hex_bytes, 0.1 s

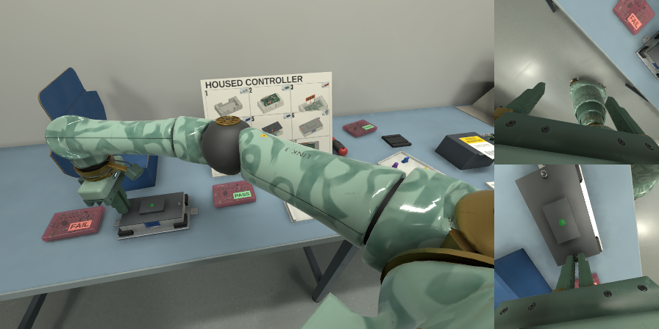R -311 431 329, 1 100 1, 7 1 -100, 8. L -416 253 46, 0 100 0, 78 0 63, 110. Base. Head -39 41. Camera 495, 0 66 75, 100 0 0

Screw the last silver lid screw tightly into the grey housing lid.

7F97F9818800800800F09800800800800800800000800800800800800
